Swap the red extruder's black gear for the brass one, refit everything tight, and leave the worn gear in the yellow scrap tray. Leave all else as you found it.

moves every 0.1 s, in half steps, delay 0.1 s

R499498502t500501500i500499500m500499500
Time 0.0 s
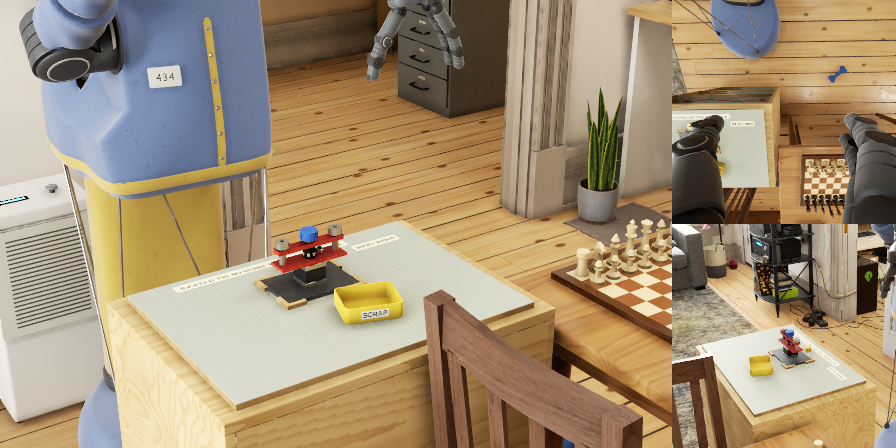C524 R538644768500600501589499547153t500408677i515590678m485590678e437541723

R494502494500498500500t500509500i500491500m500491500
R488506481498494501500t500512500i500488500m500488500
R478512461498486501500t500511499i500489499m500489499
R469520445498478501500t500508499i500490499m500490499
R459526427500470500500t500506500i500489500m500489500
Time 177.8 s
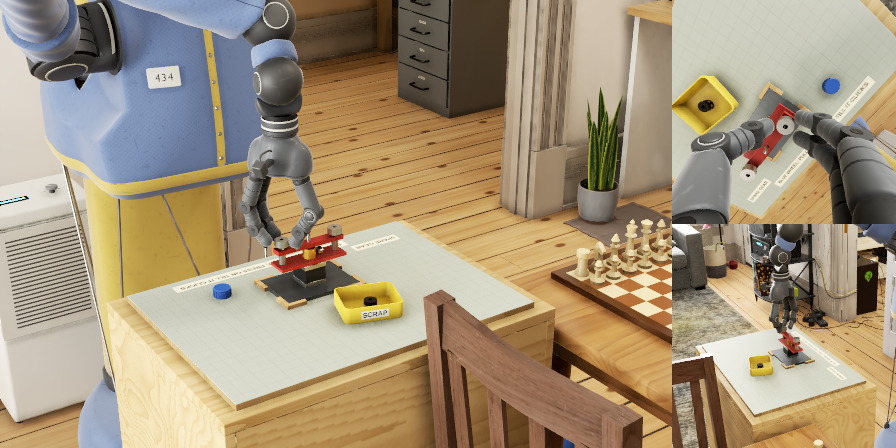C524 R477690672500600500407500537025t500476677i515523678m485523678e376562675

R501498504500400500500
R502498506501398502500e510476518
R499496504501400502500
R499496504500400500500e510474520
R499498504500398500500
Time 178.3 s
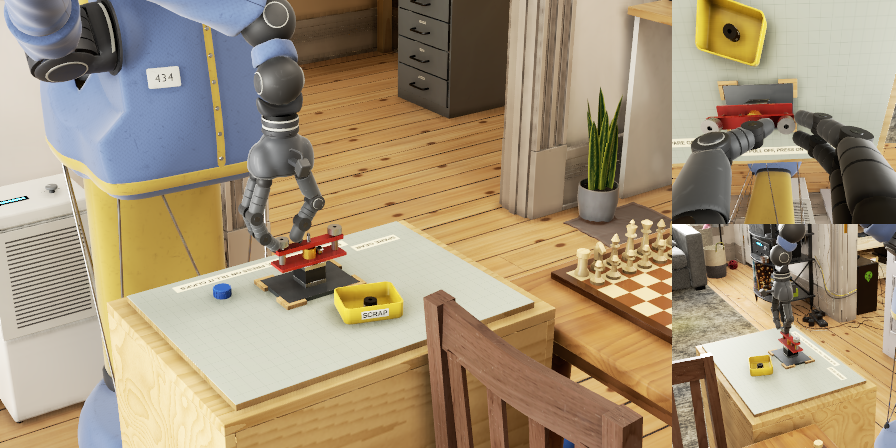C524 R477690673500600500415500447025t500476677i515523678m485523678e379555680

R499496502500398500500
R499498504501400502500t500505500i500495500m500495500e513478521
R497498503501400502500
R497498505501412502500t500505500i500495500m500495500
R499496502502448499500t500505500i500495500m500495500e505488511
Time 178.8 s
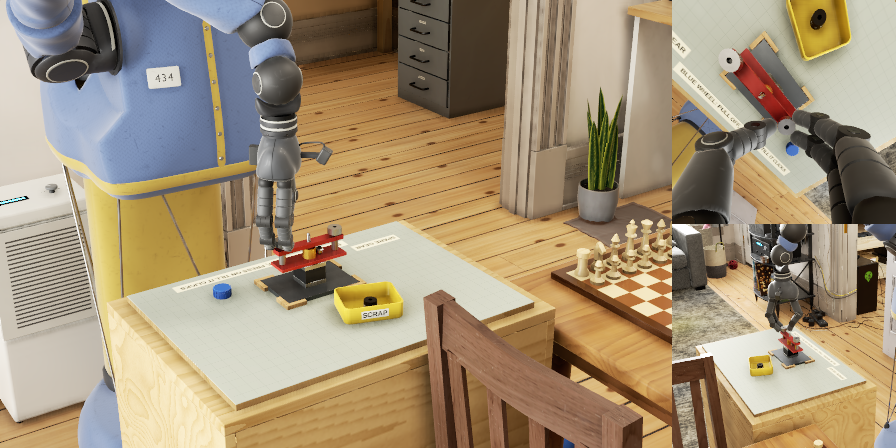C524 R477690673500600499491499400017t500480676i515520678m485519678e382547686

Rt500505500i500500499m500495500
Rt500501500i500499500m500499500
Rt500503499i500496499m500498499
R501498504498512501500t500505497i500494498m500496498
R503498503498550501500
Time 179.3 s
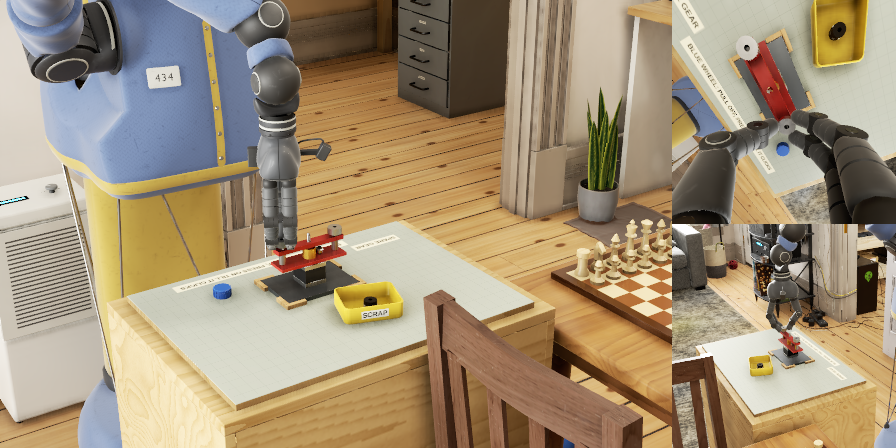C524 R477690673500600500505500400013t500482677i515518678m485517678e382545688

R503498503500584500500t500506498i500494498m500495498
R502498501499600498500
R502496501498600499500t500507498m500494498e490530474
R502496501500600500500t500508497i500494498
R502498501500602500500e493530477
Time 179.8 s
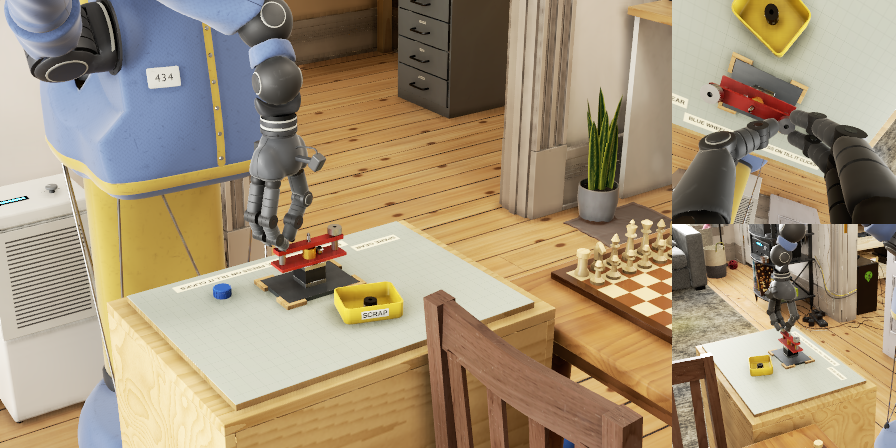C524 R477690673500600500433500426012t500482677i515517678m485516678e379551683

R502498501498602499500
R502496501498602499500
R500498500500600500500e493530477
R500498500500600500500
R500496500498602501500
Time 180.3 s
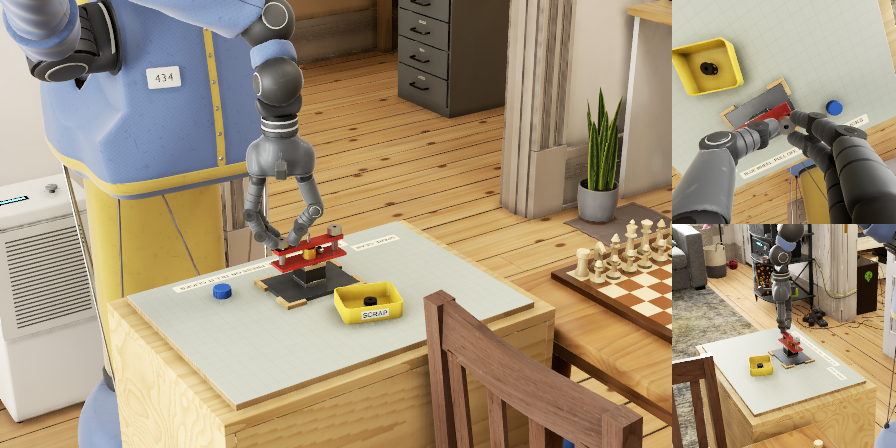C524 R477690672500600500401500510011t500483676i515516678m485516678e377559677

R498496501498602501500e492530480
R498498501500600500500
R499498502499600498500e492528481
R497496503499600498500
R497496503498602501500
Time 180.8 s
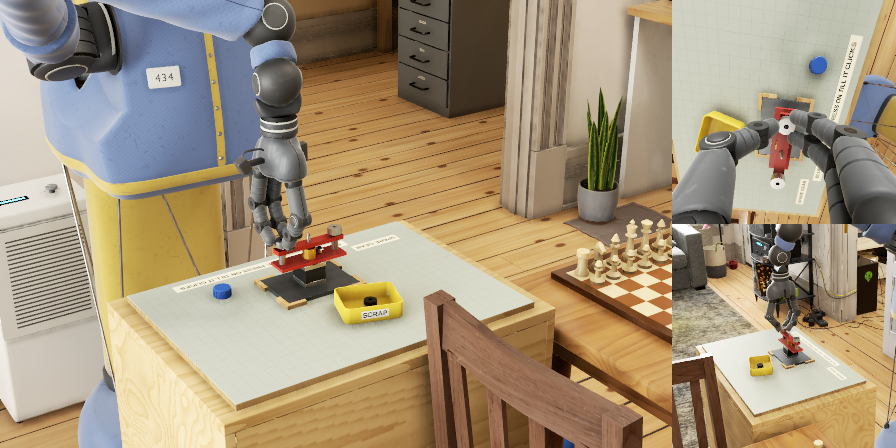C524 R477690672501600500449500586011t500482677i515516678m485515678e374566672

R497498503500602500500e498526486
R497498503500600500500
R497496505500598500500
R497498505500598500500e498526486
R499498504500596500500
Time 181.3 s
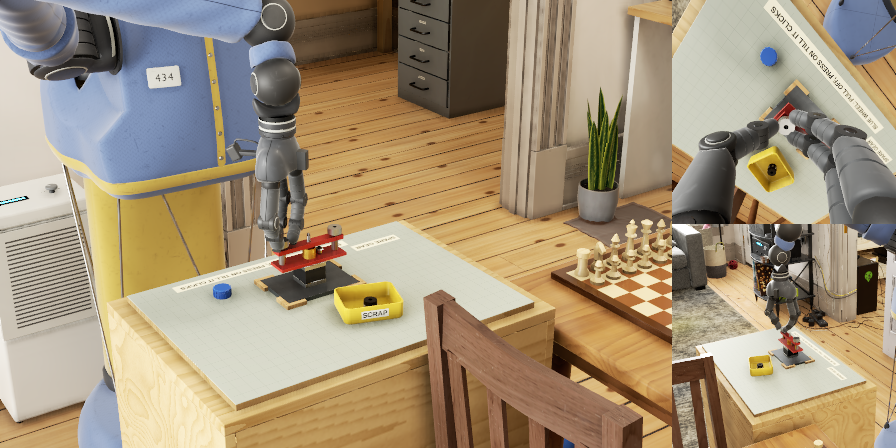C524 R476690672500600500539500592011t500482677i515516678m485515678e372572668

R498496507500596500500
R500496506500596500500e496524489
R500498506498596501500
R500496506498596501500e499520490
R500498506499596498500
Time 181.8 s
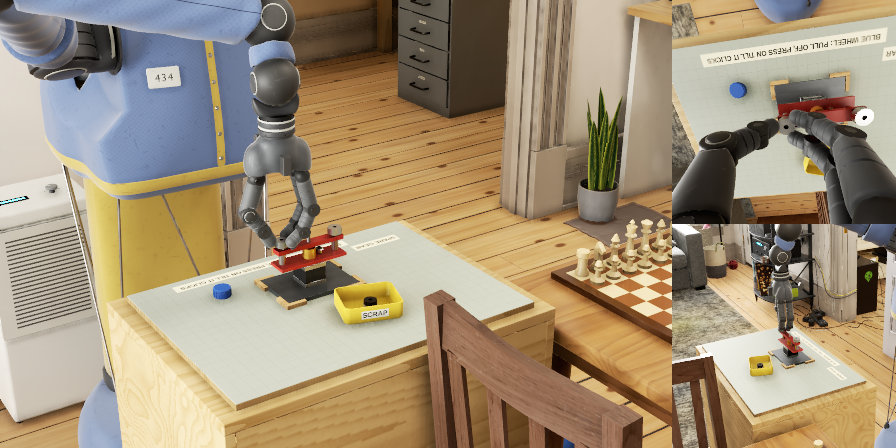C524 R476690672500600500593500536011t500482677i515516678m485516678e371578665

R502498506499598498500e497522490
R502496506500598500500t500506498i500497499m500496499
R502496506500596500500t500501500i500499500m500499500
R504498505499594498500t500499500i500501500m500501500e500520492
R504498505499564498500t500498500i500502500m500502500
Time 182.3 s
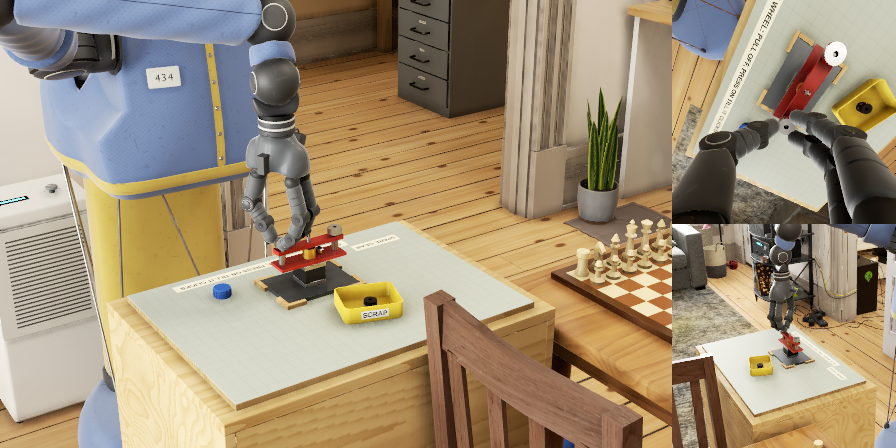C524 R476690673500600500582500442012t500482677i515516678m485516678e371583663

R501496504500526500500t500497500i500504500m500504500
Rt500495500i500506500m500505500
Rm500505500
Rm500503500
R501498504500498500500
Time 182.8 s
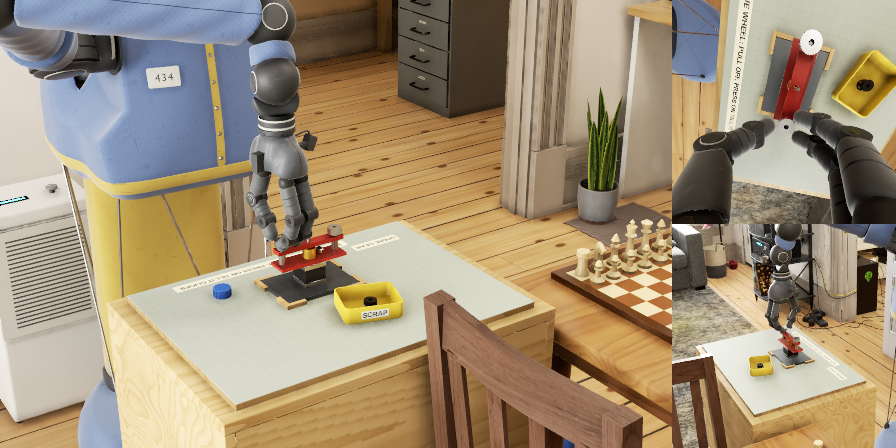C524 R476690673500600500569500427024t500476677i515522678m485522678e371584662

R501498502500468500500
R501498502500430500500
R500498500500410500500e500486506
R500498500501404502500
R500496500501404502500
